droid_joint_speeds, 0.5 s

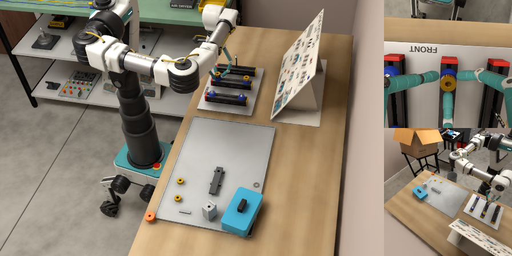R joints 90 8 -90 99 -93 90 -160, 381 131 75, 0 0 -100, 33 95 0, 31, tips 0 -22 199, 19 11 199, -19 11 200. Torso joints 355. Base. Camera 1021 -1274 1375, -34 60 -72, 91 40 -9

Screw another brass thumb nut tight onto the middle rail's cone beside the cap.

[0.00, 0.00, 0.00, 0.01, -0.01, 0.00, 0.03, 0.86, 0.000, 0.008, 0.000, -0.006, -0.004, 0.000, 0.007, -0.002, 0.001, 0.000, 0.000, 0.000, 0.000]
